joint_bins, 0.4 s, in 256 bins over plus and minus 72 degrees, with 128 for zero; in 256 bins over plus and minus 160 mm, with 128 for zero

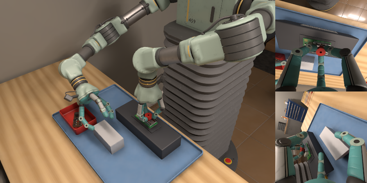R joints 61 22 -62 58 -86 75 -96, 608 -9 108, -1 86 -52, 0 -52 -86, 83, tips 0 -50 147, 43 25 146, -43 25 146. L joints 102 21 -121 105 -105 73 -168, 467 86 105, 0 0 -100, -68 74 0, 22, tips 0 18 146, 18 -10 146, -16 -10 146. Torso joints 409. Base. Camera 882 572 725, -47 -62 -62, -77 63 -4

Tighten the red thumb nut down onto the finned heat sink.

128 128 128 129 128 128 129 149 128 128 128 128 128 128 128 128 128 124 131 135 128 122 136 197 53 128 133 129 134 125 130 122 125 130 126 128 128 128
